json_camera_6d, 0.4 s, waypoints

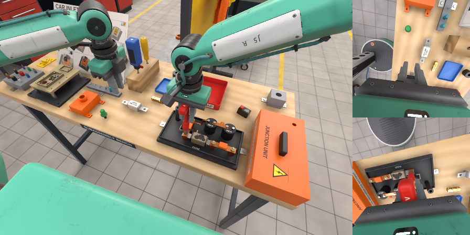R 33 -3 537, 0 64 76, -91 -32 27, 21. L -195 -99 571, 0 64 77, 38 -71 59, 18. Base. Camera 546, 0 -64 -77
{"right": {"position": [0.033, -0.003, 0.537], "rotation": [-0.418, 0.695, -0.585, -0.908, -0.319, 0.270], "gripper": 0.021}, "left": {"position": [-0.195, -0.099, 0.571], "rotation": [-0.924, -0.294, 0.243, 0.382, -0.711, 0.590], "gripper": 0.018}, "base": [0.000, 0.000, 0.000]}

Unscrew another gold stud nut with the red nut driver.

{"right": {"position": [0.034, -0.002, 0.536], "rotation": [-0.983, 0.144, -0.113, -0.182, -0.754, 0.631], "gripper": 0.000}, "left": {"position": [-0.195, -0.099, 0.571], "rotation": [-0.924, -0.294, 0.243, 0.382, -0.711, 0.590], "gripper": 0.018}, "base": [0.000, 0.000, 0.000]}
